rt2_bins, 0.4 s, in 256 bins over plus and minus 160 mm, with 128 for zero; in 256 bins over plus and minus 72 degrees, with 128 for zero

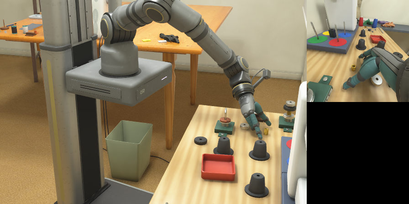R 596 -61 16, 64 1 -77, 0 -100 0, 60, tips 13 -10 103, 13 87 104, 5 37 62. Base. Camera 842 -1146 544, -45 80 -38, 87 49 0

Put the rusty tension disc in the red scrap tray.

0 128 128 137 128 128 128 141 128 143 120 128 115 121 128 128 128 128 128 128
